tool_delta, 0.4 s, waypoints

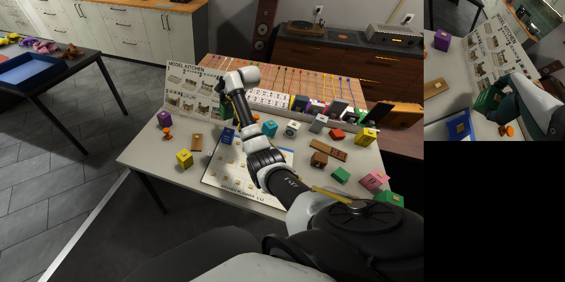R 68 521 638, 0 100 0, -39 0 92, 47, tips 15 17 124, 23 78 126, 6 78 125, -10 42 56, -22 41 51. Base. Head -24 50. Camera 695, 0 77 64, 100 0 0

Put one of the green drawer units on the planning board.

R501500500500500500486t503533491i498482497m500484495r500500500l501500500 B451433498
